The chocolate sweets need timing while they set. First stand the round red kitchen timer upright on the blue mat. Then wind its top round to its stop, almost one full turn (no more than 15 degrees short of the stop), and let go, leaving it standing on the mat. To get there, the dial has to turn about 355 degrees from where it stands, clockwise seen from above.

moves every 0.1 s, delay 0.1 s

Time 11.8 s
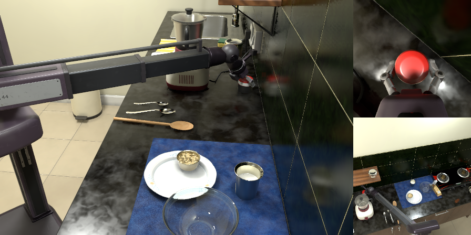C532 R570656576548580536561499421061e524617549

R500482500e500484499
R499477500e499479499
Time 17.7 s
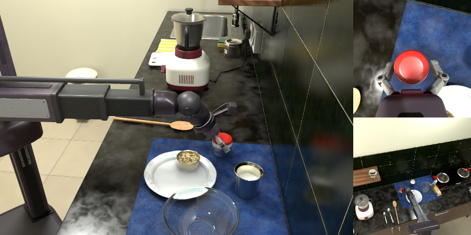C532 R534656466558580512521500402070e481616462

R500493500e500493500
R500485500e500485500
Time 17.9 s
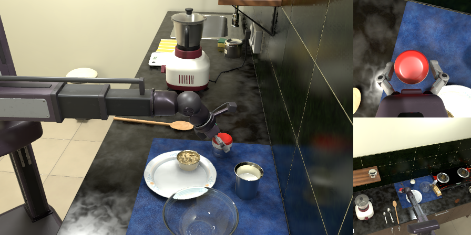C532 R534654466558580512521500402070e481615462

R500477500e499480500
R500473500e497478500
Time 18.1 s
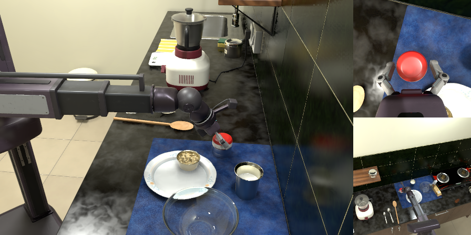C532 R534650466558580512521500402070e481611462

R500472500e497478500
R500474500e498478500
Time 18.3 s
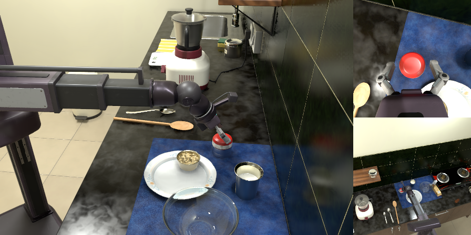C532 R534644466559580513521500402070e481605462

R500479500e501478501
R500487500e502486501
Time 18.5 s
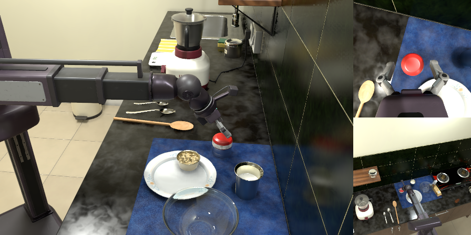C532 R534640466558580512521500402070e481600462

hold
hold
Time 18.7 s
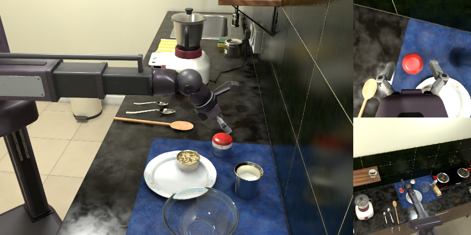C532 R534638466558580512521500402070e481599462

hold
hold
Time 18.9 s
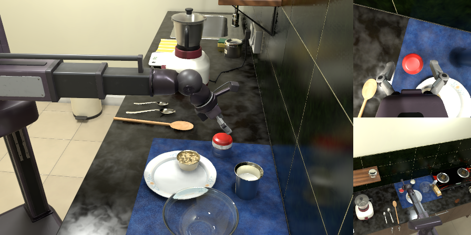C532 R534639466558580512521500402070e481599462

R500501500496494500500
R500503500490487501500
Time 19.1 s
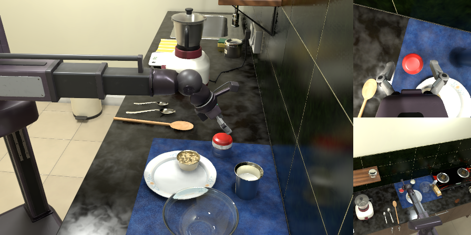C532 R534639466558581512522499402070e481599462

R500507500482476504500
R499510500476465506500
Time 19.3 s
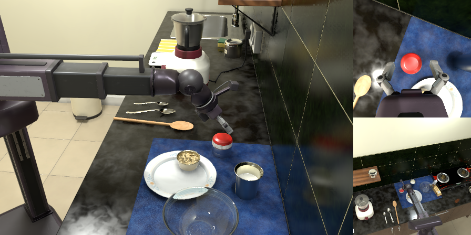C532 R534640466554584511540487409070e483599462

R499512500474459508500
R499512500475457510500
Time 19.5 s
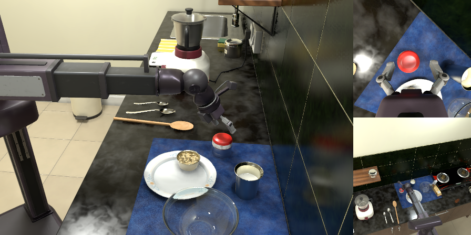C532 R534643467545589510566474430070e487599463

R499511500478456511500
R499509499481454512500
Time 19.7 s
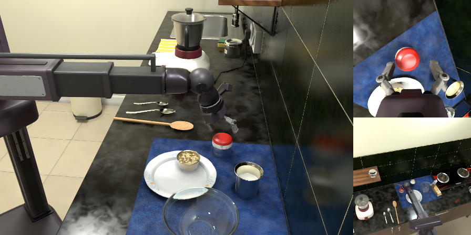C532 R534645467535594507587471461070e492599464

R499508499484454512500
R499506500486454512500
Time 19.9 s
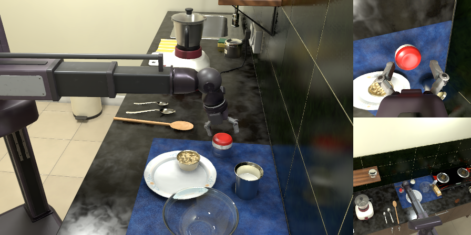C532 R533647466523597506597477497070e497599465

R499504500488454511500
R499503500491454511500
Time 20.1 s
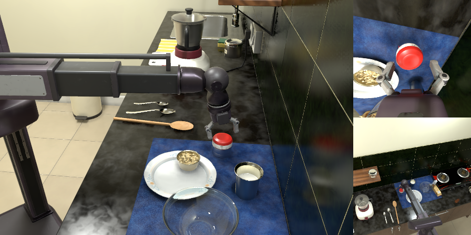C532 R533648466514599503593486533070e502599466

R499502500494454510500
R500501500496454507500
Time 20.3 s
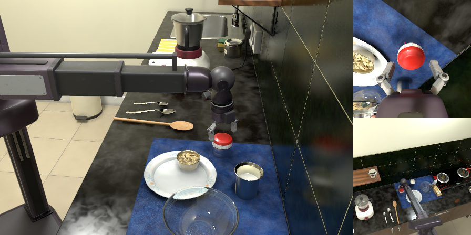C532 R533648466505600501577495563070e506599466

R500500500497453504500
R500500500498453502500
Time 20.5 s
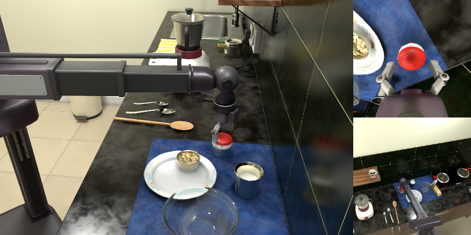C532 R533648466501600500550499586070e508599467

R500500500499453501500
R500500500500454500500
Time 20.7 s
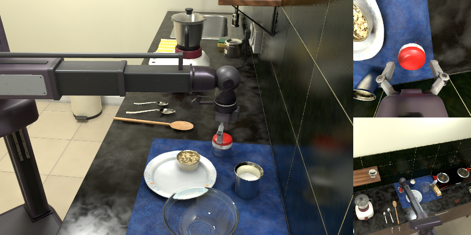C532 R533648466500600500517500599070e508599467

R500500500500454500500
R500500500500453500500
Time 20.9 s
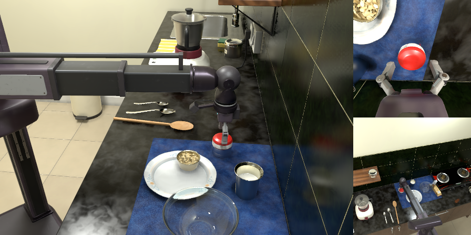C532 R533648466500600500491500600070e508599467

R500500500500453500500
R500500500500454499500
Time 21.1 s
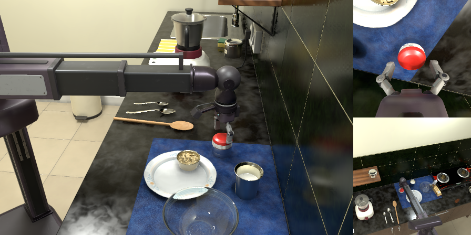C532 R533648466500600500457500590070e508599467

R500500500500453499500
R500500500499453500500
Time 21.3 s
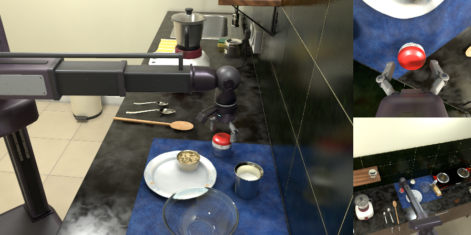C532 R533648466500600500428500570070e508599467

R500500499499454500500
R500500500500453500500
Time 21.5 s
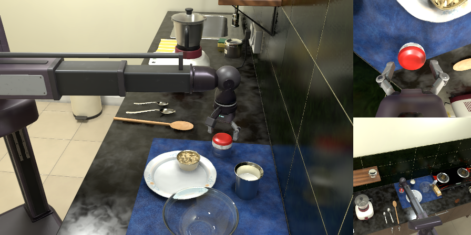C532 R533648466500600500405500532070e508599467

R500500500500454500500
R500500500500453499500
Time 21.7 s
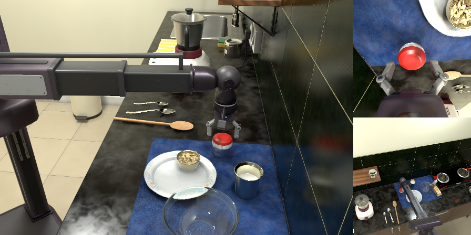C532 R533648466500600500400500497070e508599467

R500500500500453499500
R500500500499454500500
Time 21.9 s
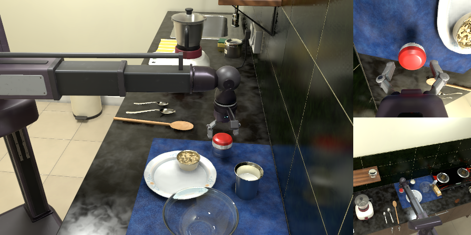C532 R533648466500600500407501463070e508599467

R500500500499454500500
R500500500500453500500
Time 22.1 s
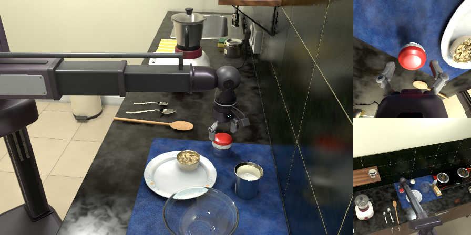C532 R533648466500600500426500433070e508599467

R500500499500452500500
R500500500500461500500
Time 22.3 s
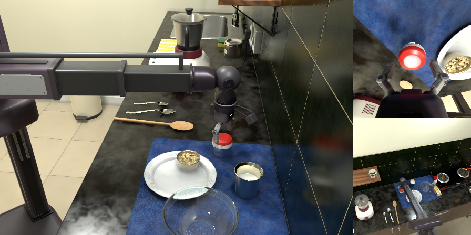C532 R533648466500600500446500416070e508599467

R500500500500473500500
R500500500500485500500
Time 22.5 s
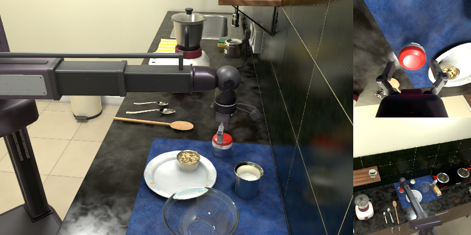C532 R533648466500600500470500404070e508599467

hold
hold
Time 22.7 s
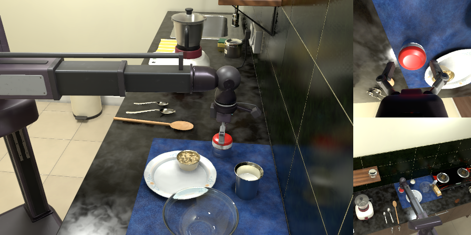C532 R533648466500600500479500402070e508599467

hold
R500503500
R500509500e499509500
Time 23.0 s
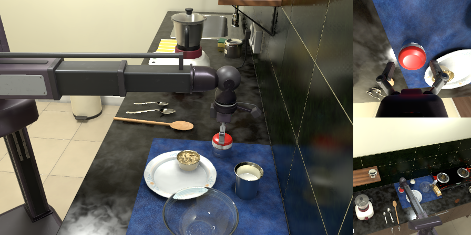C532 R533648466500600500479500402070e508600467

R500514500e499514500
R500514500e499514500
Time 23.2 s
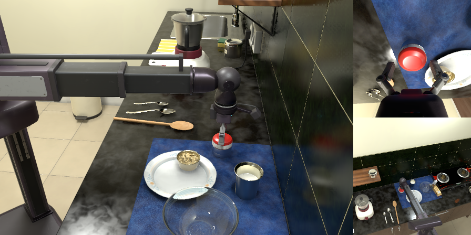C532 R533651466500600500479500402070e508603467

R500508500e499508500
hold
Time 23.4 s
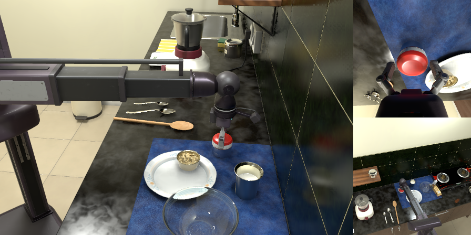C532 R533653466500600500479500402070e508604467

hold
hold
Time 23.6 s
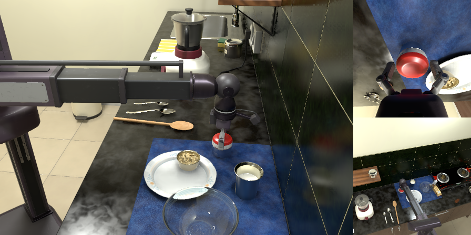C532 R533654466500600500479500402070e508605467

hold
R500500500500500500480
hold
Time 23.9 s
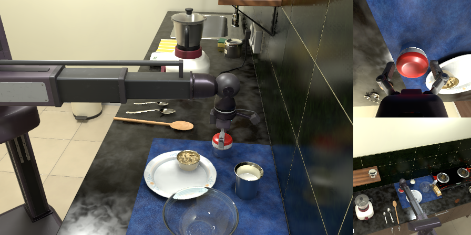C532 R533654466500600500479500402070e508605467

hold
hold
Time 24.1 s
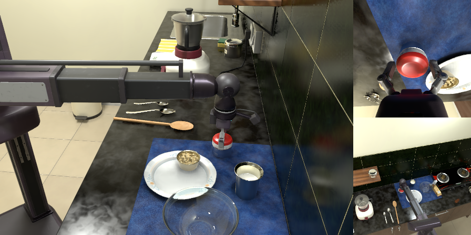C532 R533654466500600500479500402061e508605467

hold
hold
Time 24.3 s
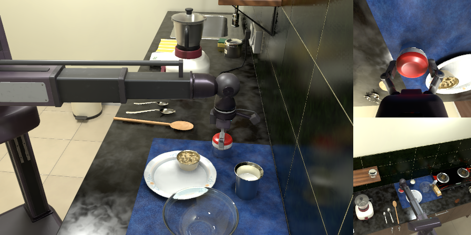C532 R533654466500600500479500402061e508605467

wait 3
R500501500
hold
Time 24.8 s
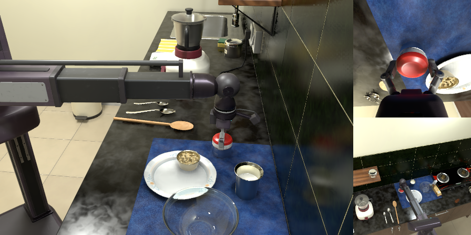C532 R533654466500600500479500402060e508605467

hold
hold
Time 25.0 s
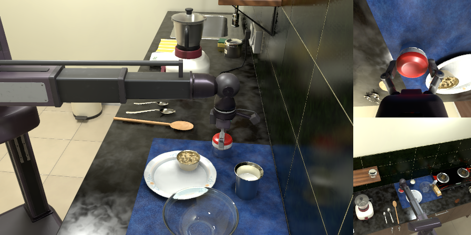C532 R533654466500600500479500402060e508605467

R500502500500512500500
R500502500500526500500
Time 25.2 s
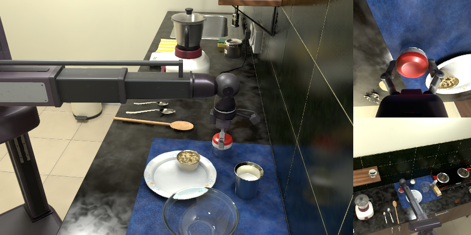C532 R533654466500600500472500404060e508605467

R500502500500537500500
R500501500501544500500
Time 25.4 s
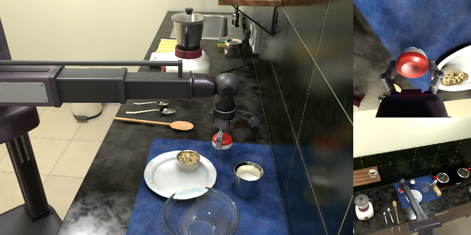C532 R533654466501600500447500415061e508605467

R500501500501546501500
R500501500501546501500
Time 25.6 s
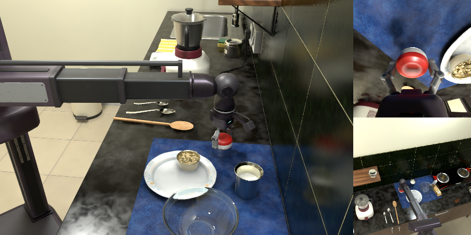C532 R533654466500600500421500438061e508605467

R500501499501547500500
R500501499501547500500
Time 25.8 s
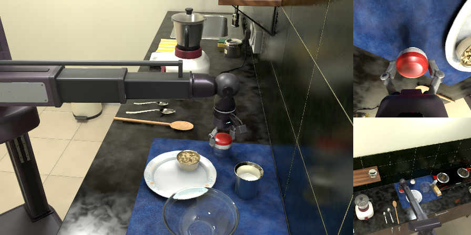C532 R533654466501600500408500460061e508605467

R500501499501547500500
R500501499501547501500
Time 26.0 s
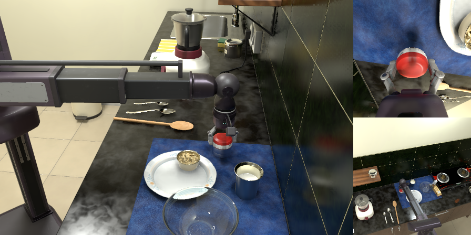C532 R533654466501600500400501503060e508605467

R500501499500547501500
R500501499500546500500
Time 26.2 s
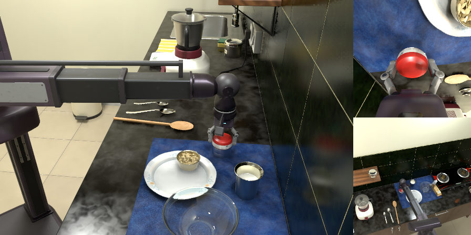C532 R533654466501600500407501537060e508605467

R500501499501547500500
R500501499501548501500
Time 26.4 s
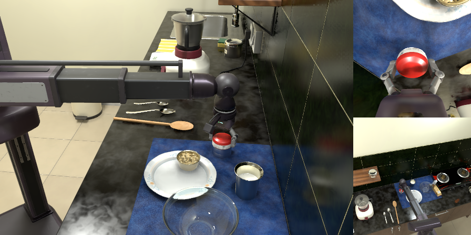C532 R533654466501600500420501560060e508605467

R500501500501547501500
R499501500501547501500
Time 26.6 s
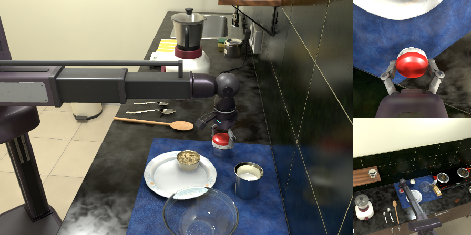C532 R533654466501600499453501588060e508605467

R499501500501547501500
R499501500501547501500
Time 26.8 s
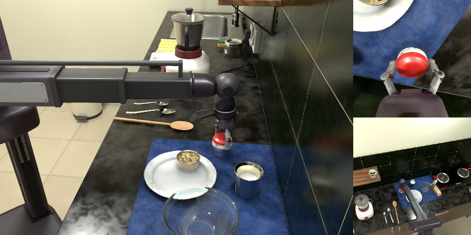C532 R533654466501600499486501599060e508605467

R499501500501547500500
R499501500502547500500
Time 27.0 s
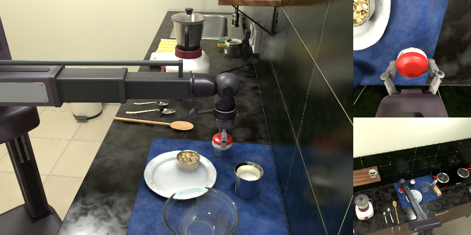C532 R533654466501600499521501598060e508605467

R500501500502547500500
R500501500502546500500
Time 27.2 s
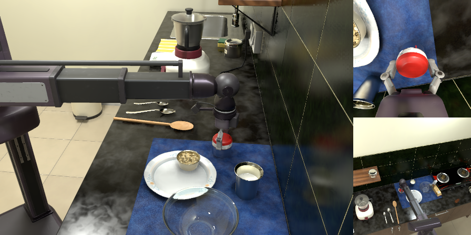C532 R533654466501600499554501584060e508605467

R500501500502546500500
R500501500502547500500
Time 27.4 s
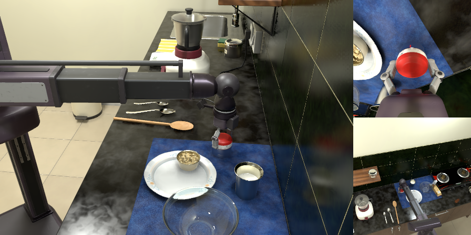C532 R533654466500600499579500561060e508605467

R500501500501547500500
R500501500501547500500
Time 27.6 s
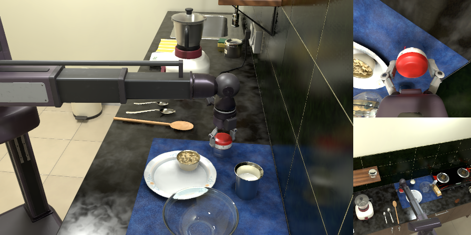C532 R533654466500600499592500538060e508605467

R500501500501547499500
R500501500501547499500
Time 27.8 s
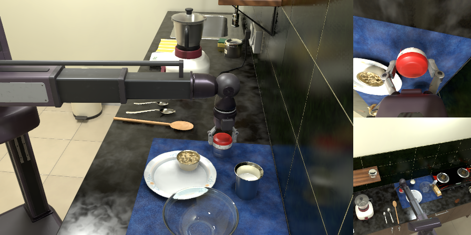C532 R533654466500600499600500495060e508605467

R500501500501547500500
R500501500501546500500
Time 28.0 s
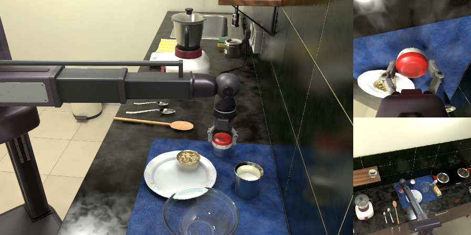C532 R533654466500600500595500469060e508605467

R500501500500546499500
R500501500500547500500
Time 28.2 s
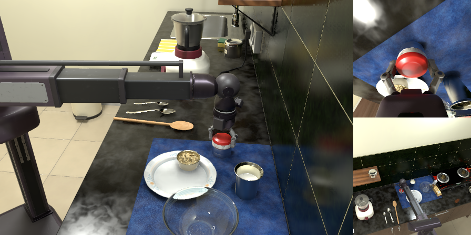C532 R533654466500600500579500439060e508605467

R501501500500545500500
R501501500500539500500
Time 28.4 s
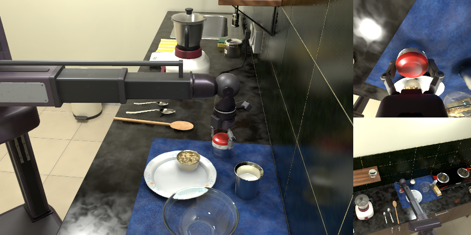C532 R533654466500600500547500412060e508605467

R501501500500530500510
R501501500500516499500
